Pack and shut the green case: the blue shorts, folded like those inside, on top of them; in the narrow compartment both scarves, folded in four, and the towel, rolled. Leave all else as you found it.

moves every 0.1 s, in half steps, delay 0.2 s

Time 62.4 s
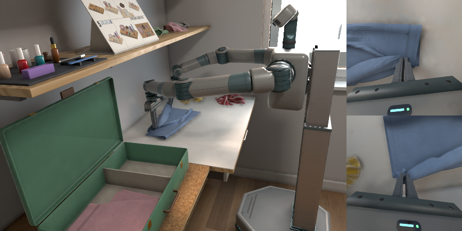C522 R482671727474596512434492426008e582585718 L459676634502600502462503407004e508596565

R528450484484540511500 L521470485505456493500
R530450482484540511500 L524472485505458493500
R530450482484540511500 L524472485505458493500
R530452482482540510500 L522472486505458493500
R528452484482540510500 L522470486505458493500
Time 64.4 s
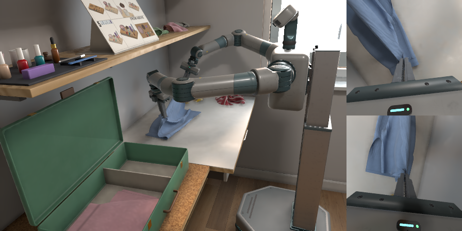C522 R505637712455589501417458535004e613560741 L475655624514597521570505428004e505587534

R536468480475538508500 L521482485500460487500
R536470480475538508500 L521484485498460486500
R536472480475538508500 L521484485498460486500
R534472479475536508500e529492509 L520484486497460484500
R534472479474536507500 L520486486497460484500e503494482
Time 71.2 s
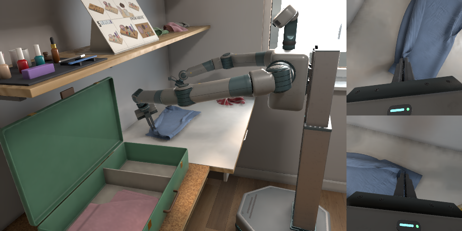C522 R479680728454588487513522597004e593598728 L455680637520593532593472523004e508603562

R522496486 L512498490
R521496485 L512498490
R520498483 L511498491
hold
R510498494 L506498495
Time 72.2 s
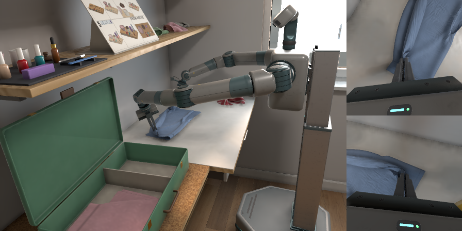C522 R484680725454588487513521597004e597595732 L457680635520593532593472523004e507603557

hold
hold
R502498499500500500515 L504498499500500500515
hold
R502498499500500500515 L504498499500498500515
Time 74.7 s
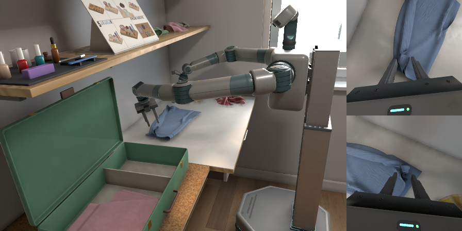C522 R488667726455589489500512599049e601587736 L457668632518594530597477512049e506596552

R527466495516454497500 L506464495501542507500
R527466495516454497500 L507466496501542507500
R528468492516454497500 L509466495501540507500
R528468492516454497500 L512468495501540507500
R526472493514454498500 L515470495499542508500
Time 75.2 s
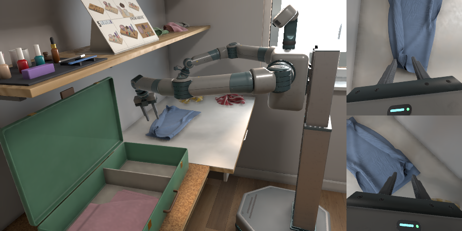C522 R493659725460591486470501595052e605582739 L457660631520595525597483485052e505591554

R525474495514454498500 L515472495501542510500
R525474495514456498500 L516472497502542509500
R523474493517456498500 L516474497501540507500
R525476492517454498500 L517474496501540507500
R523476490517454498500 L520476496501540507500e500484516
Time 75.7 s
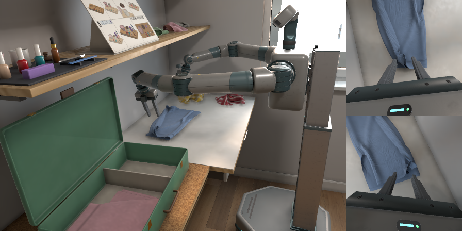C522 R498654724466593484442492581052e606579740 L459655630521596519590489458052e506588556

R522478492516454497500 L520478496501542507500e501484510
R521478490516454497503 L522478495501542507503
R521480490516454497500 L522478495501542507500
R521482490516454497500 L523480496501540507500
R519482489514454498500 L526482496502540509500
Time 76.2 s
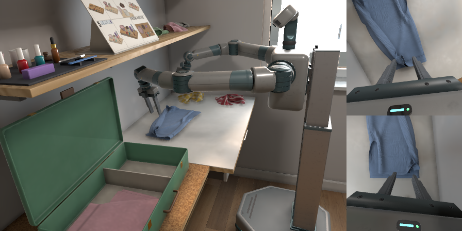C522 R502650723471595485420485558055e607577740 L463650630521597514576493435055e505584556

R519482489514456498500 L527482498502542509500
R518484487516456497500 L529484497501542510500
R518484487517454498500e487486490 L530484498499542508500
R517486486517454498500e482486489 L531484500501540507500
R515486487516454497500e488488489 L531484500501540507500
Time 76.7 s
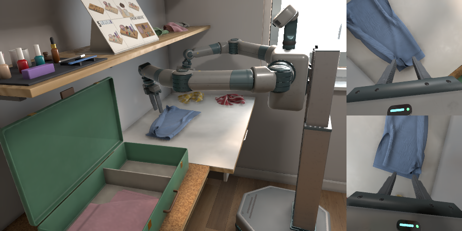C522 R506647721477596487406481529055e606575739 L467647630518598509554498416055e505582554

R514486485516454497500e484488487 L534486500501540507500
R513488484516454497500 L534488500501542507500
R513488481514454498500 L537490500501542507500
R511490480514454498503 L538488502501542507503e502488496
R511490480516456500500 L539488503501542507500
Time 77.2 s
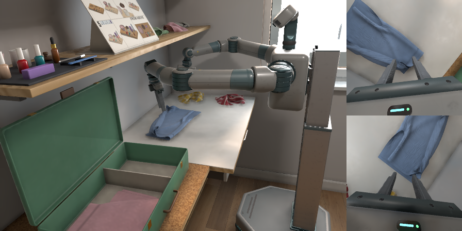C522 R508645719482598492402481496055e605571738 L473645630515599505529500404055e505580552

R509490479517456498500 L541490502501542507500
R507490478517454498500 L542490503501540507500
R506492476516454497500 L544492505501540507500
R506494474516454497500 L545492506501540507500
R506494474516454497500 L548494507501542507500
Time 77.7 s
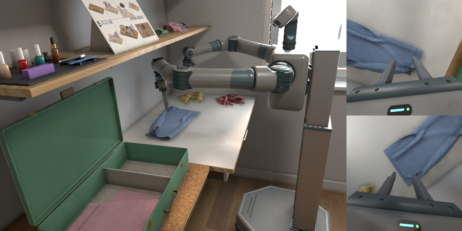C522 R510643715484599497408484464058e604569737 L481643631510599502501502400058e505578550

R505494472517454498500 L548494507502542509500
R505494469516454497500 L549494508502542509500
R503496466514456498500 L552494508501540507500
R500496466514456498500 L553496510501540507500
R498496467514458498500 L550496510501538507500e501494507
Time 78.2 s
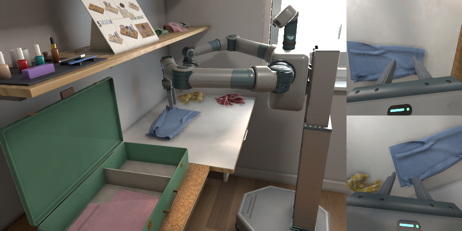C522 R510642710486599503424491436058e601567734 L490642632505600500472502404058e505577549

R498496470514462498503 L548498509501534507503e501494507
R499496474510470499500 L538498507501528504500e501496507
R500496479507478499500 L531498505500520503500e501500507
R500498487506486500500 Le501500507
R502498493 L511498501500506500500
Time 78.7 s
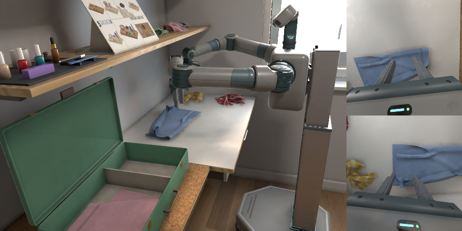C522 R510642704486599508443499418061e598566732 L499642634500600500451500413061e505576549

hold
hold
hold
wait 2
R497504487500498503504
R489512472502494506515
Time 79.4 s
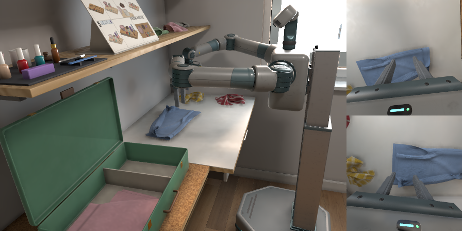C522 R510642703485598510447500415061e597565731 L500642635500600500447500415061e505575550

R479526454503490510500e477508483
R469536439506486513515e469514476
R460548429507482518500
R454558421510478521514
R449566422510476523500
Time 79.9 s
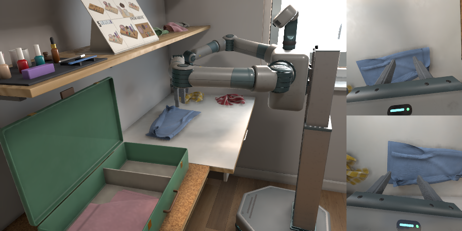C522 R506646696479597511452499412091e595566729 L500642635500600500447500415061e505576550

R448572426510476523515
R445574439510476523500
R446578449510476523505
R445580460508480522500
R448582470506486516500
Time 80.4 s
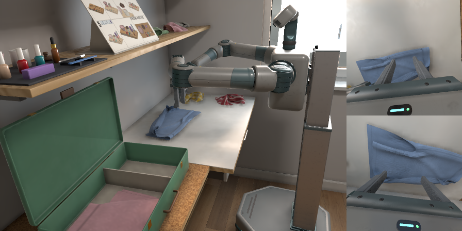C522 R496660682464592512466499406125e587574723 L500642635500600500447500415061e505575550

R451582479503492510500
R454576487
R464564492
R473548497
R486528499
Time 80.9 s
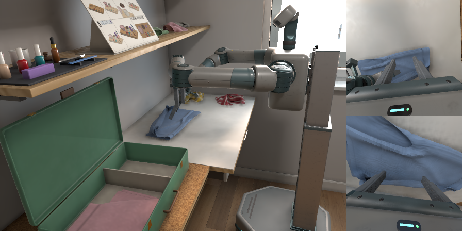C522 R485676677455589512474500403125e581586717 L500642635500600500447500415061e505575550

R493512501
hold
hold
hold
R497498500
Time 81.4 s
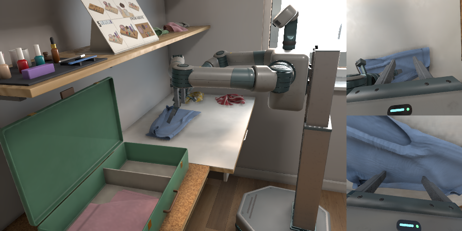C522 R482681677455588512474500403125e579591714 L500642635500600500447500415061e505575550

R491498502
R481498506
R472498508
R464498510
R457496511
R452496512
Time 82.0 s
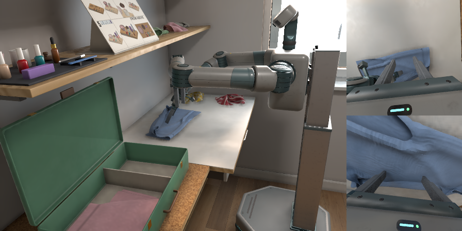C522 R479682677455588512474500403125e578591712 L500642635500600500447500415061e505575550

R451496513
R451498513
R451498513
R451498513
R449496515
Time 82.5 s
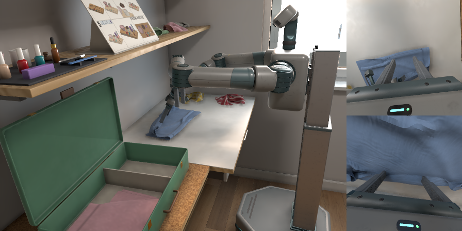C522 R469681680455588512474500403125e574594706 L500642635500600500447500415061e505575550

R446496514
R445496516
R445496516
R446496514
R449494515
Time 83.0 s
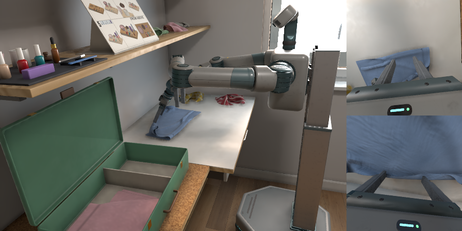C522 R458681683455589512474500403125e569597697 L500642635500600500447500415061e505575550

R455494512
R462490511501500502500
R475486508e469524353
Re478516379
hold
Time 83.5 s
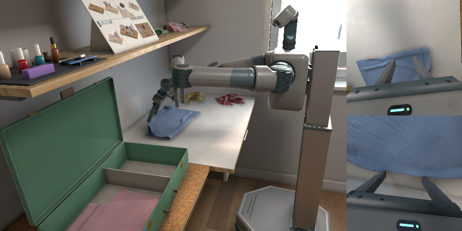C522 R447680686455588512474500403125e563602679 L500642635500600500447500415061e505575550

hold
hold
hold
hold
hold
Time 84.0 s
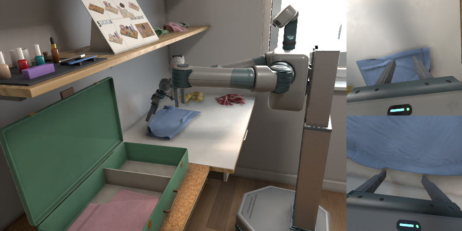C522 R446680686455588512474500403125e560604663 L500642635500600500447500415061e505575550

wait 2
R513488500e507496557
R520484499499502498500e516482592
R527478501499504498500e518474603
R543468500496506495500e521460601
R556452497496510493500e521450592
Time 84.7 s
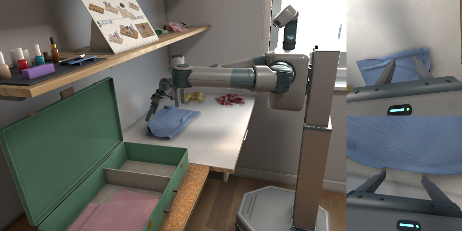C522 R446679686455588513474500403125e561603669 L500642634500600500447500415061e505575550

R568434497495514491500
R583424495495518488500
R592422497494520487500
R599424499495520485490
R602432499494518484500
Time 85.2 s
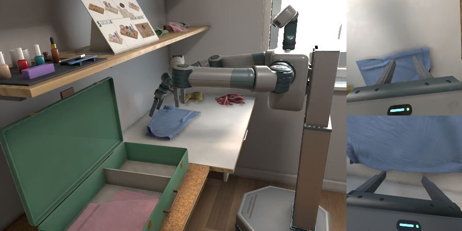C522 R455670686459590514467500406125e566592691 L500642635500600500447500415061e505576550

R603440501493516485482
R606446501491514484500
R609450501491512484483
R613454503490510482500
R616460503490510482486
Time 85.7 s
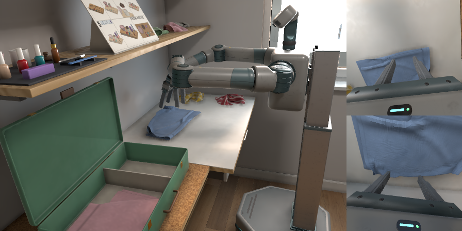C522 R475658686470594515455500411097e574578706 L500642635500600500447500415061e505576550

R613464506491508484500
R606472507493508485494
R589478505492506488500
R572486504494506490500
R548492501
